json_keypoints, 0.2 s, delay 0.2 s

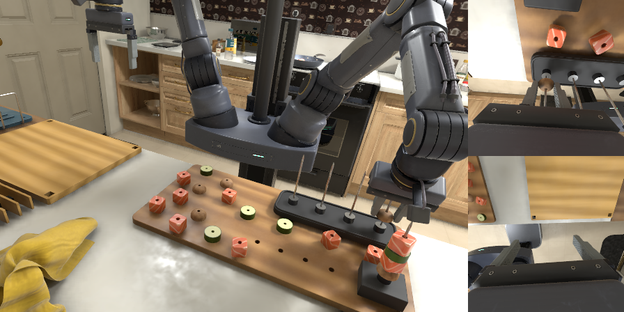R 331 -338 262, 0 0 -100, 0 -100 0, 110. L 428 392 81, -41 2 -91, -7 -100 0, 32. Base. Camera 976 228 421, -85 -26 -46, -34 94 9
{"right": {"points": [331.2, -338.3, 381.5, 331.0, -273.4, 261.5, 330.9, -403.4, 261.6]}, "left": {"points": [477.4, 389.2, 190.4, 426.8, 366.2, 80.9, 430.2, 417.9, 80.8]}, "base": [0.0, 0.0, 0.000]}

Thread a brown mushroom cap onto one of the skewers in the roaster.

{"right": {"points": [331.0, -338.4, 381.6, 330.7, -273.5, 261.5, 330.7, -403.5, 261.6]}, "left": {"points": [476.3, 389.3, 172.1, 426.2, 360.9, 62.3, 430.3, 423.6, 62.2]}}
